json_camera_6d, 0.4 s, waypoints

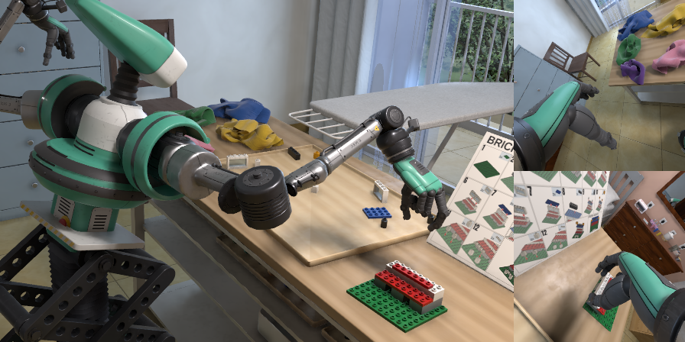R 347 101 1306, -5 92 39, 76 29 -58, 45, tips 15 19 124, 23 79 126, 6 79 126, -10 40 66, -21 39 60. L -592 -337 1829, -7 92 38, -35 33 -88, 96, tips 15 12 123, 21 -106 124, 4 -106 125, -13 -107 122, -28 -104 102. Base. Camera 719, 5 -92 -39
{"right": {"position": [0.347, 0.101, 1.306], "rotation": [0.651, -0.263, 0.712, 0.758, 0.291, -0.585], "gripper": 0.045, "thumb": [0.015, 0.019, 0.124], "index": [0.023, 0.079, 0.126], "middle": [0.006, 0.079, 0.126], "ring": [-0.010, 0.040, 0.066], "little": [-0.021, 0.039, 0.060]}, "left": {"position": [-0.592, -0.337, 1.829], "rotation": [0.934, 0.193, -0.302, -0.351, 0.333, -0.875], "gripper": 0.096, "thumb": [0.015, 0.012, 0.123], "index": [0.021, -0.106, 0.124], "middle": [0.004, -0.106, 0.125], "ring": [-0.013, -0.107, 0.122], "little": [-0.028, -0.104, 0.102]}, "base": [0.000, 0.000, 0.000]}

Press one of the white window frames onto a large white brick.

{"right": {"position": [0.363, 0.055, 1.396], "rotation": [0.437, -0.331, 0.836, 0.898, 0.217, -0.383], "gripper": 0.038, "thumb": [0.015, 0.020, 0.124], "index": [0.023, 0.074, 0.125], "middle": [0.006, 0.074, 0.125], "ring": [-0.010, 0.040, 0.066], "little": [-0.021, 0.039, 0.059]}, "left": {"position": [-0.592, -0.337, 1.828], "rotation": [0.934, 0.193, -0.302, -0.351, 0.333, -0.875], "gripper": 0.096, "thumb": [0.015, 0.012, 0.123], "index": [0.021, -0.106, 0.124], "middle": [0.004, -0.106, 0.125], "ring": [-0.013, -0.107, 0.122], "little": [-0.028, -0.104, 0.102]}, "base": [0.000, 0.000, 0.000]}
